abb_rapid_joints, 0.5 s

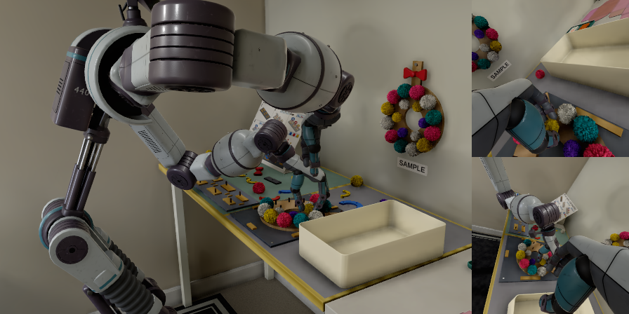R joints 65 104 -53 132 116 -45 -41, 440 -381 259, 0 0 -100, 50 86 0, 49, tips 21 23 153, 33 93 154, 9 93 154. L joints 52 6 -59 111 9 -90 35, 549 -214 58, 0 1 -100, -87 49 1, 21, tips 22 -36 153, 33 -77 155, 9 -78 154. Torso joints 480. Base. Camera -213 -1273 620, 42 86 -29, 89 -45 -5
T_ROB_R: MoveAbsJ [65.0,104.3,-52.6,131.8,116.2,-45.2,-41.3], vmax, fine, tool0;
T_ROB_R: g_MoveTo 49.4;
T_ROB_R: Set_thumb [21.3,23.3,152.8];
T_ROB_R: Set_index [33.2,93.1,154.2];
T_ROB_R: Set_middle [8.8,93.1,154.4];
T_ROB_L: MoveAbsJ [52.1,6.3,-58.6,111.5,8.7,-89.7,35.1], vmax, fine, tool0;
T_ROB_L: g_MoveTo 20.9;
T_ROB_L: Set_thumb [21.8,-36.2,153.2];
T_ROB_L: Set_index [33.4,-77.2,154.6];
T_ROB_L: Set_middle [9.0,-77.7,154.1];
Set_torso [480.4];
Set_base [0.0,0.0,0.0];

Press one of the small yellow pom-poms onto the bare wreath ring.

T_ROB_R: g_MoveTo 49.2;
T_ROB_R: Set_thumb [21.8,23.7,152.8];
T_ROB_R: Set_index [33.2,92.4,154.2];
T_ROB_R: Set_middle [8.8,92.3,154.4];
T_ROB_L: MoveAbsJ [51.5,6.5,-58.9,110.8,8.1,-88.4,35.1], vmax, fine, tool0;
T_ROB_L: g_MoveTo 6.0;
T_ROB_L: Set_thumb [22.0,-47.0,150.7];
T_ROB_L: Set_index [32.9,-72.9,153.3];
T_ROB_L: Set_middle [8.8,-73.7,152.6];
Set_base [0.2,0.1,0.0];
